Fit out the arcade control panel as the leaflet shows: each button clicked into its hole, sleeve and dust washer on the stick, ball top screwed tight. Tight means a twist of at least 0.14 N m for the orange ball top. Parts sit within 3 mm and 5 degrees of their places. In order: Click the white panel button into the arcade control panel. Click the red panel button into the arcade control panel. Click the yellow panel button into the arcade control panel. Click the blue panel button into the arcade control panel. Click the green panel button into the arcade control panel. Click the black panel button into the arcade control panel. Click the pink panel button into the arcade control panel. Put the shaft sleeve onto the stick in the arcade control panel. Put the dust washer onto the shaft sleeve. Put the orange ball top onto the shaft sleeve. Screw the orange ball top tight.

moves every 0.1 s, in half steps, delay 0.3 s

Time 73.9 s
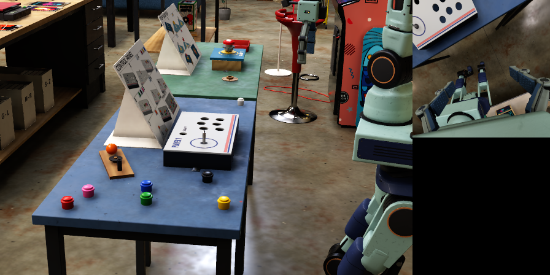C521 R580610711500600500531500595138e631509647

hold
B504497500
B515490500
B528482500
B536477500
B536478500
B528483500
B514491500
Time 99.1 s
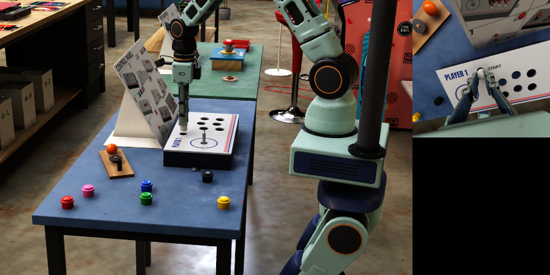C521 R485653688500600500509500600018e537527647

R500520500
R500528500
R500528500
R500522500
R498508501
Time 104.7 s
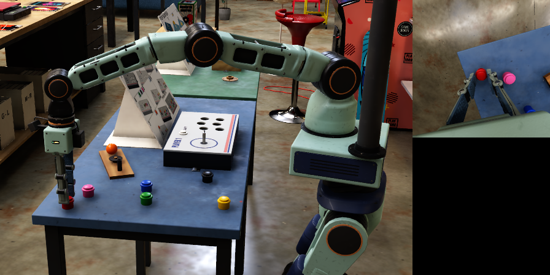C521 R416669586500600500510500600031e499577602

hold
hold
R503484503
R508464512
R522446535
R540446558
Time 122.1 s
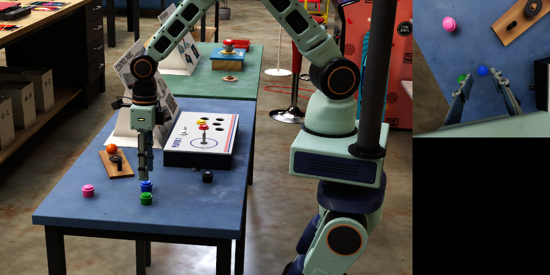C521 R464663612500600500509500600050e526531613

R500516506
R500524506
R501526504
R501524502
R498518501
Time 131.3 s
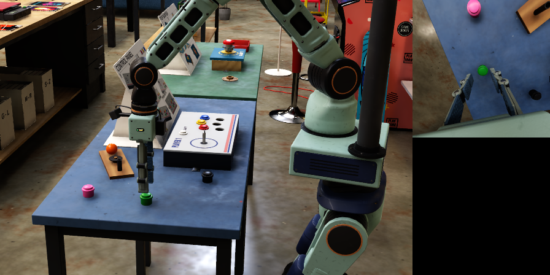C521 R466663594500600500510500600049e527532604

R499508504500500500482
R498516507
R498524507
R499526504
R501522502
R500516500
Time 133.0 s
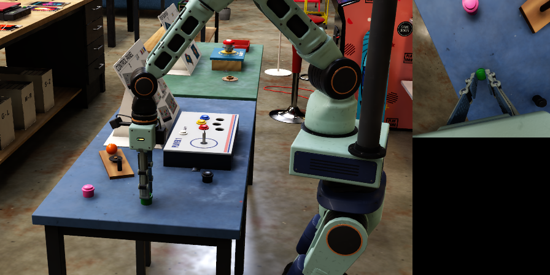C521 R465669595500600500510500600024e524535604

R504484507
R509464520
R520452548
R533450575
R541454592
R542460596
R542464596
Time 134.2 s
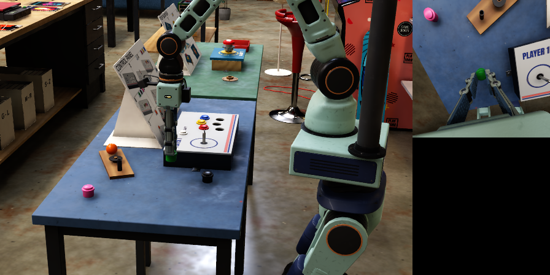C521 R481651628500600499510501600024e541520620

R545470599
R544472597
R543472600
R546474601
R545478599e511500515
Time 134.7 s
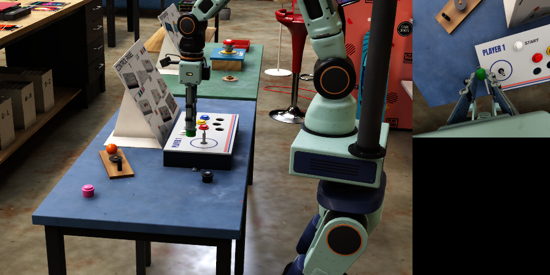C521 R493643655500600499510501600024e552515629

R546486601
R546500601
R542516598
R538542584
R529564564
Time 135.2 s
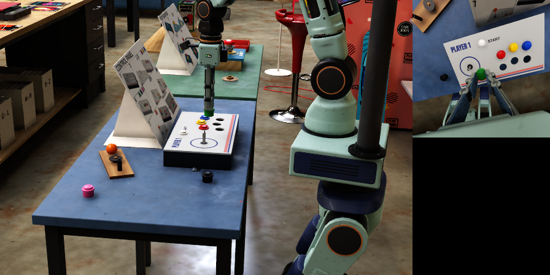C521 R506638683500600499510501600024e557514635

R516566537
R505552515
R501528502
hold
hold
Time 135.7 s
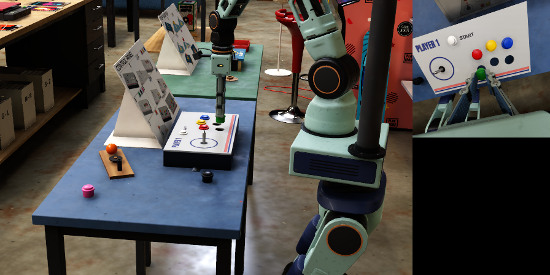C521 R514651700501600499510501600024e549520647

hold
R497508499
R497516499
R498518501
R500516500
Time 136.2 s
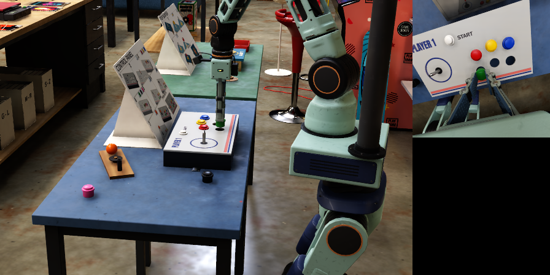C521 R514653700500600500510500600024e547521648

R500520500
R500530500
R500540500500500500500
R500546500
R498510501
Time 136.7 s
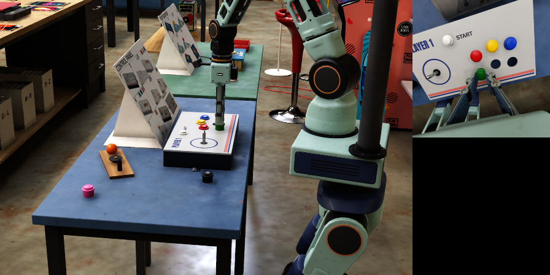C521 R514656700500600500510500600024e545523650

R500496500
R500494500
hold
hold
R498492501500500500511
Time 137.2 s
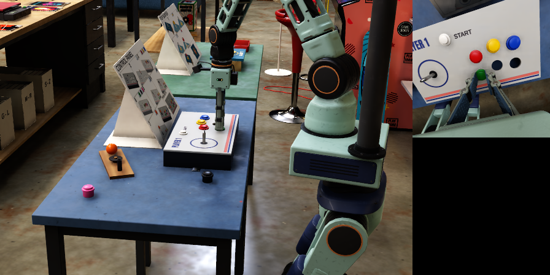C521 R514660700500600500510500600024e544524651

hold
R500496500
hold
R502492499
R501474497
R498458480500500500504
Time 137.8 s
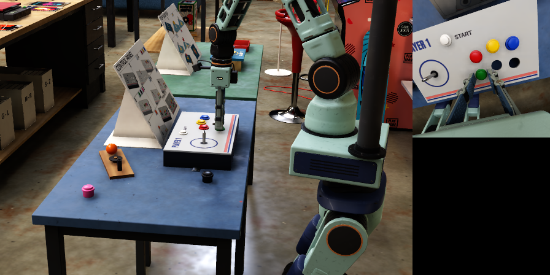C521 R513659700500600500510500600035e544524651

R493446452
R491450427500500500504
R490464411
R488480405499500498503
R486488399
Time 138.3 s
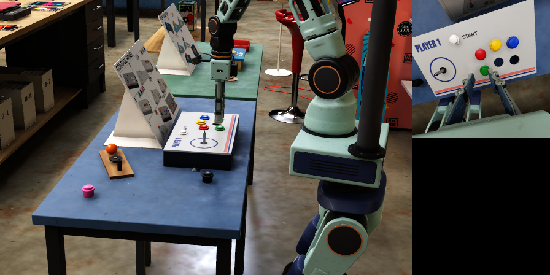C521 R513651695500600500510500600039e549519645

R487494397
R488498399
R488504399498500501505
R488510399
R489516401
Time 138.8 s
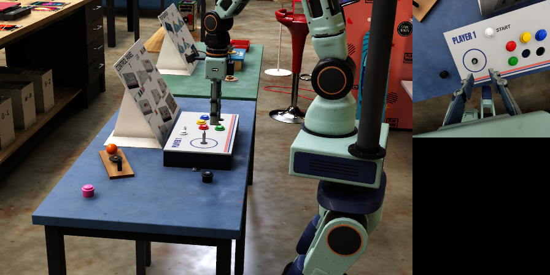C521 R509645669500600501510499600044e559513632

R489526403497500499500
R490542411
R491558427
R495560451
R496552476
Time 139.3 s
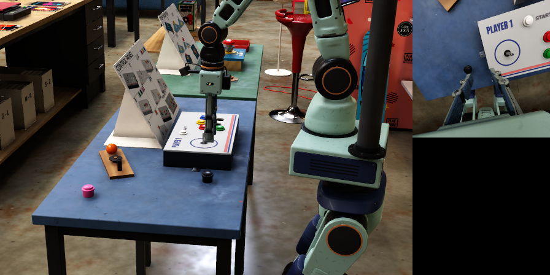C521 R506649641500600501510499600049e561512625

R499534490
R499514498
hold
hold
R501508502500500500482
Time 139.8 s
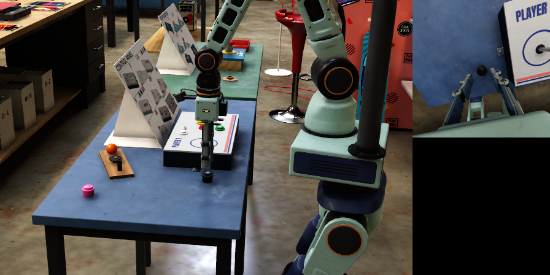C521 R505662630501600500510499600049e548517622

R501516504
R503524503
R501526502
R501522502
R500516500
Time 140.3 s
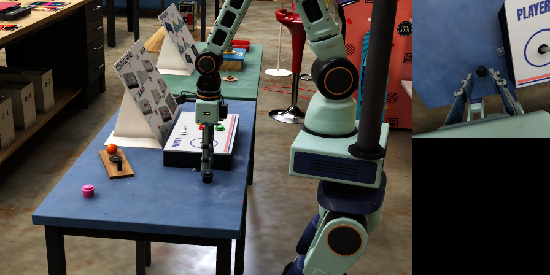C521 R505664630500600500510500600037e546518622

R502508499
R500502500
hold
R500500500500500500469
R500500500
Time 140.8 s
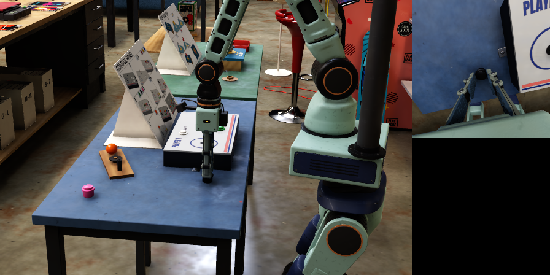C521 R505670630500600500510500600031e541520623

hold
hold
hold
hold
R501480502
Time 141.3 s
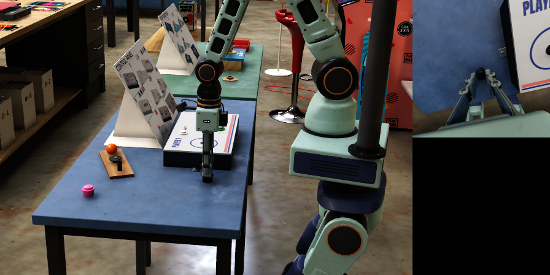C521 R505669630500600500510500600024e541520623

R499458504
R501432516
R502416531
R505416553
R505428574
R504444591
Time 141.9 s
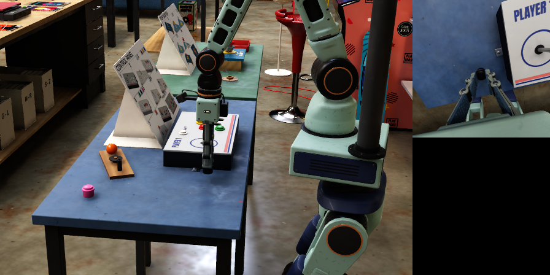C521 R505661632500600500510500600024e550516623

R508460601
R508474607
R508484609
R508492609
R508498609
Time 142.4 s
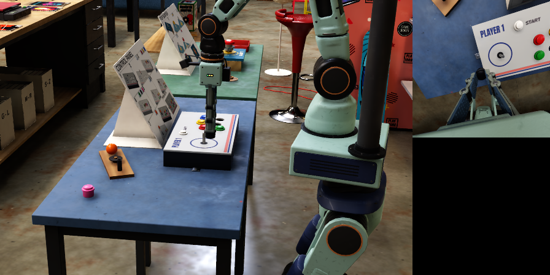C521 R507643652500600499510501600024e564512627

R508502607e462514531
R508506609e459518536
R507512605503500501500e462522544
R507518605e462528550
R507530599
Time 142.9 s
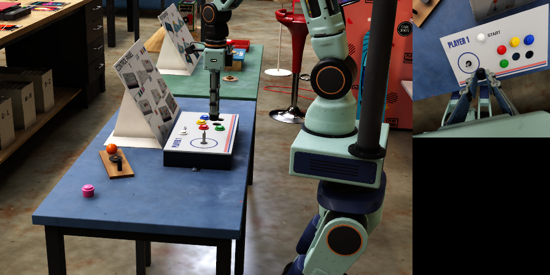C521 R509641682501600499510501600024e557514636

R506542584
R503546556
R502542525
R500526506
hold
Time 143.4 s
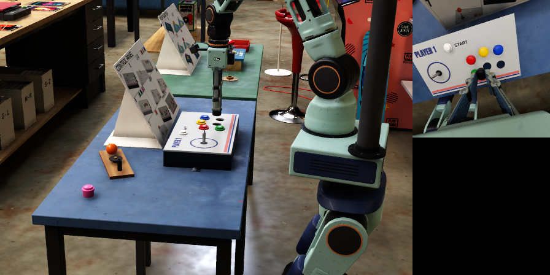C521 R511647709501600499510501600024e546523650

hold
hold
R499506498
R499514498
R502518499
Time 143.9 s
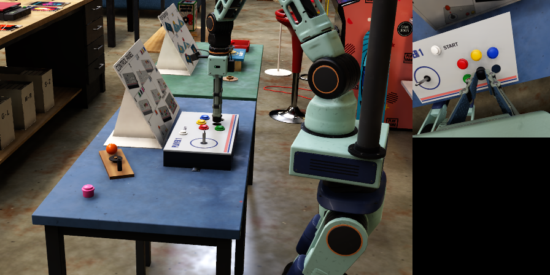C521 R512653712500600500510500600024e543526654

R502516499
R500520500
R498526501
R500528500
R500520500
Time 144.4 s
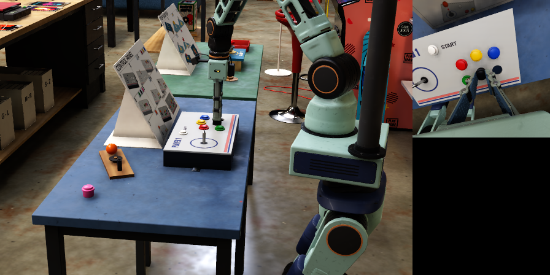C521 R512657712500600500510500600024e542527656

R500506500
R500496500
R500492500
hold
hold
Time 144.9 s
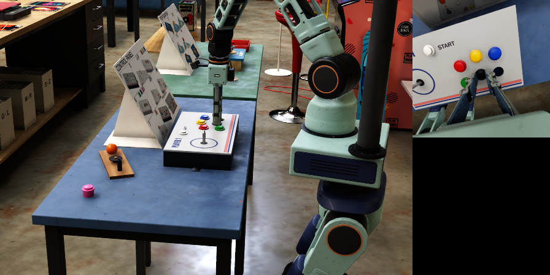C521 R512660712500600500510500600024e540529657

R500492500498500501511
hold
hold
hold
R496494495
R492478488
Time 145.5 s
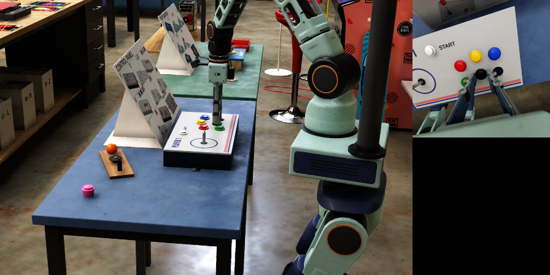C521 R512659712500600500510500600034e541528657

R477470468
R455478441
R438488419500500500504
R432494413
R434498412500500500503
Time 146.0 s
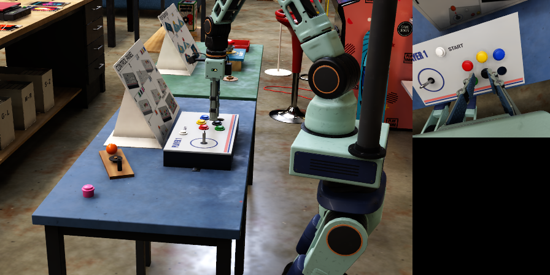C521 R508655707500600500510500600035e542526654

R434502414
R432504413
R431504411e471508455
R434504412500500500503
R434504412
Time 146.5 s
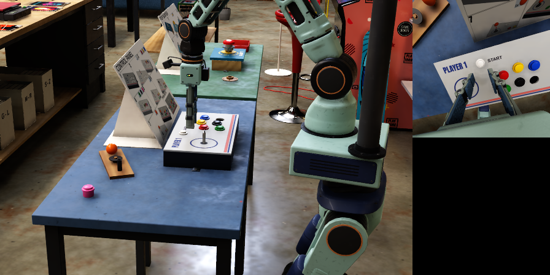C521 R489654684500600500510500599040e538524642

R434504412
R434504412498500501500
R434506412498498501503
R434506412
R434504414
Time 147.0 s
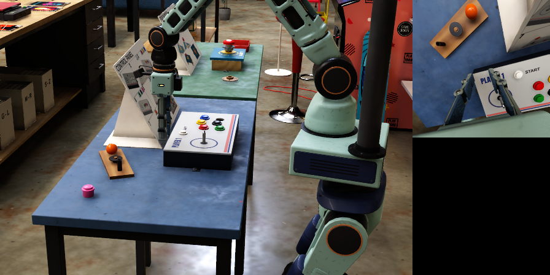C521 R471655660500600501510499599043e530527630

R434504412
R434506414498500501503
R433506410
R434506412
R434508412
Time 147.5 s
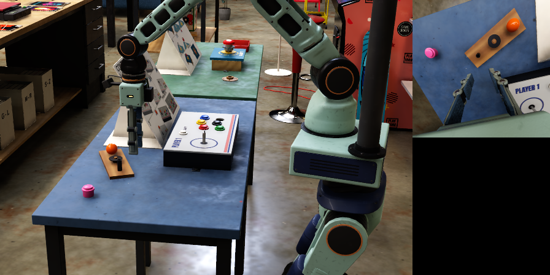C521 R452656636500600500509500600048e521534619

R437512415
R438516419
R446520431
R463524451
R479520473
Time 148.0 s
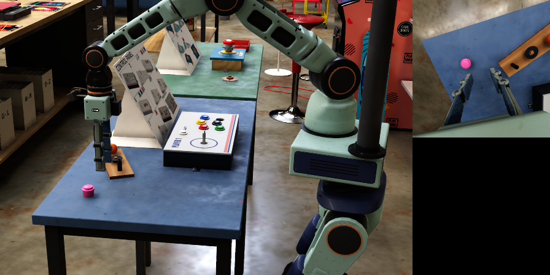C521 R433658612501600500509500600049e512547609

R492510490
hold
hold
hold
hold
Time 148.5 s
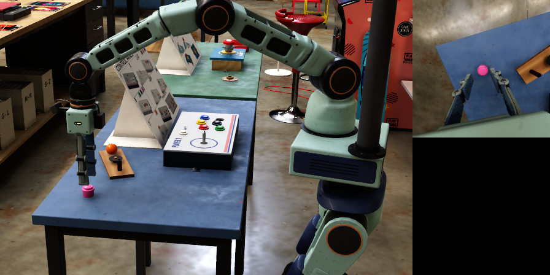C521 R426663603500600500509500600049e506558605

R501500502
hold
R499500503
hold
hold
hold
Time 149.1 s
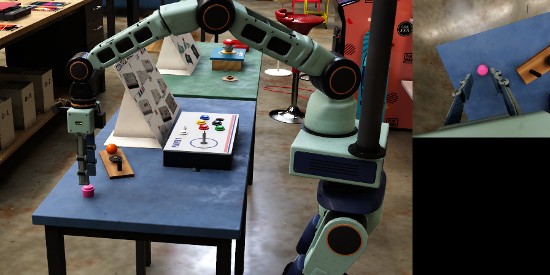C521 R426663603500600500509500600049e506557605

R499508503500500500482
R500516506e496510495
R500522506
R499524503
R499524503
R500518500
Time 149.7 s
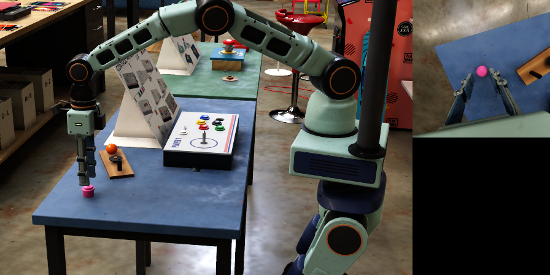C521 R426664604500600500509500600038e506559605

R499510498
hold
hold
R500500500500500500490
R500500500500500500490
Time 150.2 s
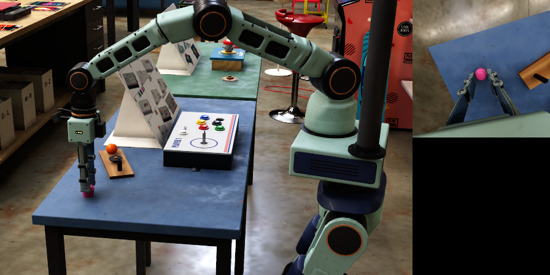C521 R426669604500600500509500600031e504561604

R501502502500500500490
R500502500500500500490
R500502500500500500490
R500502500500500500490
hold
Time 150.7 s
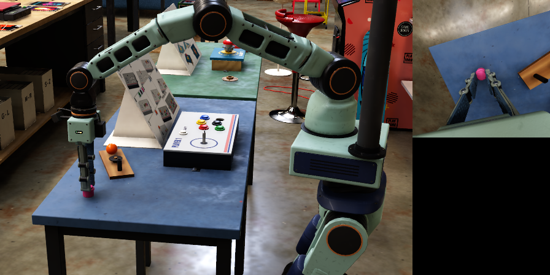C521 R426669604500600500509500600024e504561604

hold
R503484503
R508464510
R521448533
R539446555
R551454572
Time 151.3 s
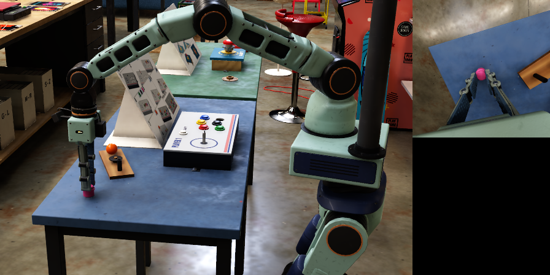C521 R426668604500600500509500600024e505560605

R558466580
R558478580501500497500
R558484582
R560488586
R561490585
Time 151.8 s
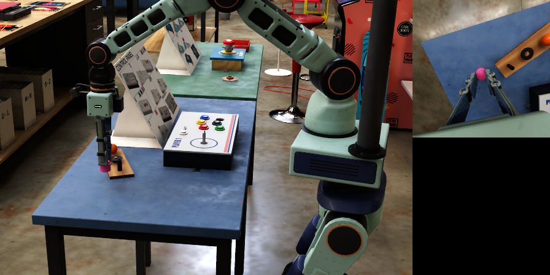C521 R437656620499600499509501600024e514544612

R561490585
R561490583
R561492583e528476527
R560492586
R560492586
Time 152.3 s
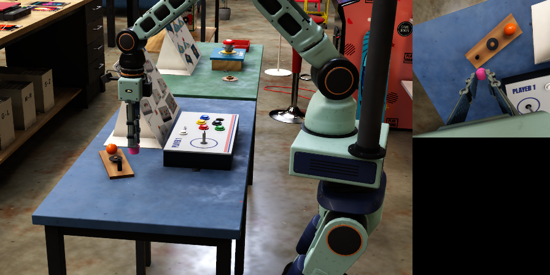C521 R454653643500600500509500600024e523533622

R561492585
R561494583
R561492585
R561492585502500499500
R561492585
